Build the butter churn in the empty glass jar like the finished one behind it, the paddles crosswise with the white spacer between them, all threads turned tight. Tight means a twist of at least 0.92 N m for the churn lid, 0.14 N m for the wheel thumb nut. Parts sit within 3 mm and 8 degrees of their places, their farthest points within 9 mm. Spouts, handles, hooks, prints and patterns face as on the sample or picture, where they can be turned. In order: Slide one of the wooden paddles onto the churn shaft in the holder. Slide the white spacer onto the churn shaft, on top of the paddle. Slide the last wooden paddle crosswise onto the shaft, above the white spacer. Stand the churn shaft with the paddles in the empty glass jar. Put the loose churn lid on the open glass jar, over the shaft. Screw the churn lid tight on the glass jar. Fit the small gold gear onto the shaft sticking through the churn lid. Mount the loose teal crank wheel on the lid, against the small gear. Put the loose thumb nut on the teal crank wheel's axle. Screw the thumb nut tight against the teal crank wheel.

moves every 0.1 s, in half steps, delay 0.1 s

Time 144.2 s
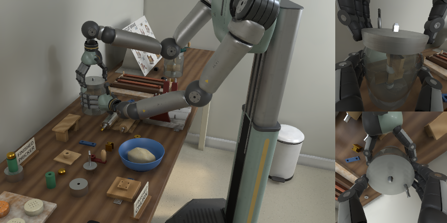C528 R421658616500600500415500447099t500439645i523551647m500556647r477552646e508620631 L425677615433509574574500567113t500566646i523436647m500435647r477435647e535630535

R506502499500592500500
R506502497500594500500
R506502497500594500500
R506504497500594500500
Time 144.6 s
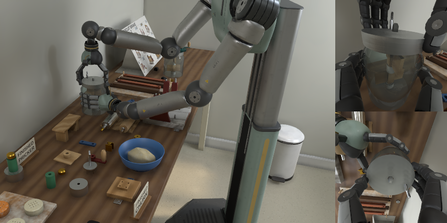C528 R421658616499600500401499515099t500440645i523552647m500557647r477552646e508621634 L425677615433509574574500567113t500566646i523436647m500435647r477435647e535630535

R506504497500596498500
R506504497500594498500
R506504497502594500500
R507504495502594500500
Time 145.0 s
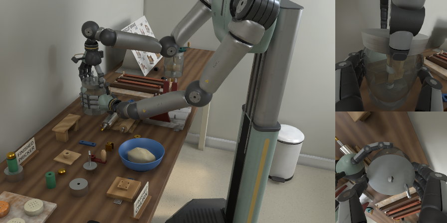C528 R421658617500600500436500577099t500440645i523552647m500557647r477553646e507620636 L425677615433509574574500567113t500566646i523436647m500435647r477435647e535630535

R507504495500592498500
R507504495500594498500
R507504495500584500500
R507504495500570500500
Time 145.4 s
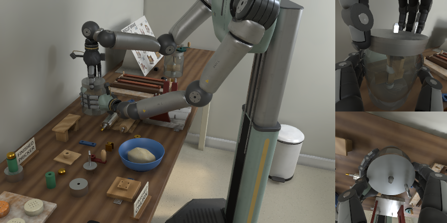C528 R421659617500600500493500600099t500441645i523552647m500558647r477553646e504618638 L425677615433509574574500567113t500566646i523436647m500435647r477435647e535630535

R507504495500542498500
L500498502
hold
hold
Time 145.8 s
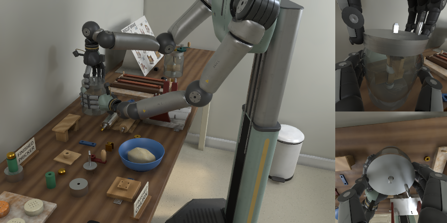C528 R422659617499600500527500596099t500441645i523552647m500558647r477553646e503617638 L425677615433509574574500567113t500566646i523436647m500435647r477435647e535630535

R507508495500510498500 L497498506
R507510495500520498500 L495498508
R507512493500526498500 L495498508
R507512493500530498500
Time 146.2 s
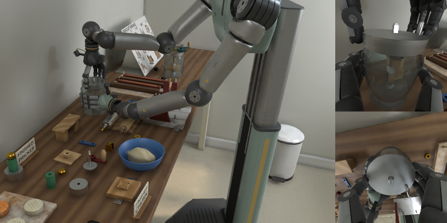C528 R422659617499600500535500594099t500441645i523552647m500558647r477553646e503616638 L425677615433509573574500567113t500566646i523436647m500435647r477435647e534630535

R507510495500528498500
R507510495500524498500
R507510493500514498500
hold
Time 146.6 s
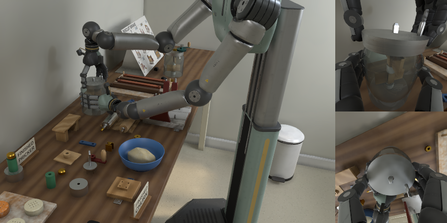C528 R422659617499600501553500585099t500441645i523553646m500558647r477553646e502616638 L425677615433509574574500567113t500567646i523436647m500435647r477435647e534630535

hold
R507510495498518496500
R507510495498534498500
R507510493500540498500
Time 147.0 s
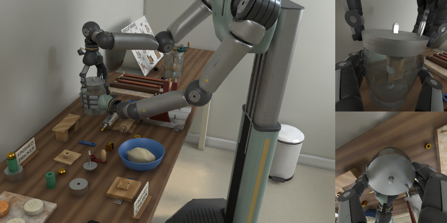C528 R422659617499600500561500580099t500441645i523553646m500558647r477553646e501615638 L425677615433509574574500567114t500567646i523436647m500435647r477435647e534630535

R507510493500538498500
R507510495498526498500
R507510495
hold
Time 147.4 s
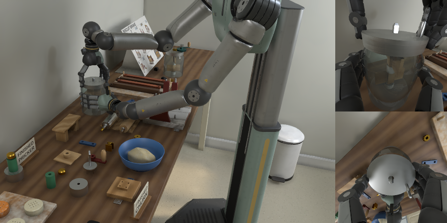C528 R422659617499600501573501568099t500441645i523553646m500558647r477553646e500614639 L425677615434509575575500566114t500567646i523436647m500435647r477435647e533630534

hold
R507510495498516498500
R507510495498524498500
hold
hold
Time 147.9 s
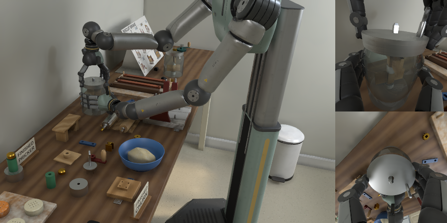C528 R422659617499600500577501564099t500441645i523553646m500558647r477553646e500614639 L425677614435509575575500566114t500567646i523436647m500435647r477435647e533629534

R507510495500506498500t500518501i500488500m500489501r500486500 Lt500482503i500510502m500509502r500510502
R507510495500502498500t500506501i500496501m500496501r500495501 Lt500494502i500503501m500503501r500503501
R505510494498502498500t500499500i500501500m500501500r500501500 Lt500501500i500499500m500499500r500499500
hold
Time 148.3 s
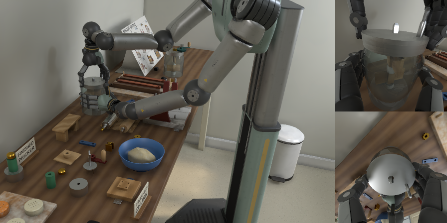C528 R422659617499600501576500564100t500441645i523553646m500558647r477553646e500614639 L425677614435509575576500566114t500567645i523436647m500435647r477435647e533629534

Rt500499500m500501500r500501500 Li500499500m500499500r500499500
R504498496i500499500r500501500 L502496500t500501500
R506472499t500497500i500501500m500502500r500503500 L513492487t500502500i500497500m500497500r500497500
R506446497t500494500i500508500m500506500r500508500e499498512 L525488472t500505500i500493500m500497501r500497501
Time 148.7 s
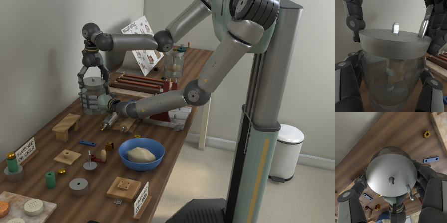C528 R422660616500600500577500563104t500439645i523556646m500561646r477556646e501614638 L424677616433509574574500567118t500569645i523433647m500433647r477433647e534630535

R504438496500500498500t500492500i500509500m500509500r500511500e510508501 L531488467t500506500m500494500r500494500
R504450498i500513500m500507501r500511500e516514483 L531488469i500495500m500495500
R502462498500500500500t500495500i500508500m500506500e519514470 L527488472
R500470500m500502500e518512459 L523490472
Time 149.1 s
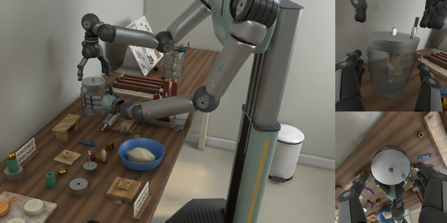C528 R422650616500600500577499563117t500433645i523563646m500567646r477564646e502616640 L429675611433509573574500568126t500574645i523427646m500428647r477428647e543634530

R502482502m500499500e512506461 L518492478
Re506502478 L511496489
R502498500
hold
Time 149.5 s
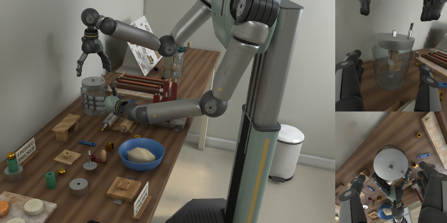C528 R422645616500600500577500563122t500429645i523569646m500569647r477569646e506618633 L433673605433509573574500568126t500576645i523426646m500426647r477426646e548636527

hold
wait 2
Ri500504499m500501500r500504500
Rt500498500i500510497m500502500r500512496
Rt500496500i500524490m500504500r500525489
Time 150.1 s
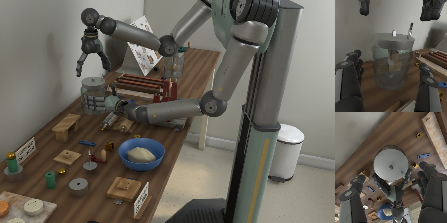C528 R422645616500600500577500563122t500429645i523570646m500569647r477570646e505618633 L433673606433509573574500568126t500576645i523426646m500426647r477426646e548636527

Rt500496500i500524489m500504500r500526487
Rt500497500i500519489r500521487
Ri500513490r500512491
Ri500506495
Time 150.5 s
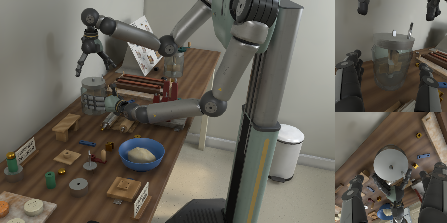C528 R422645616500600500577500563126t500425645i523596635m500574647r477598634e505618633 L433673606433509573574500568126t500576645i523426646m500426647r477426646e548636527

Ri500504496r500503498
R502498502500500502500t500501500i500505495m500499500r500504496
R492498523495494512500t500505500m500495500
R479500552488486521500t500508500m500492500
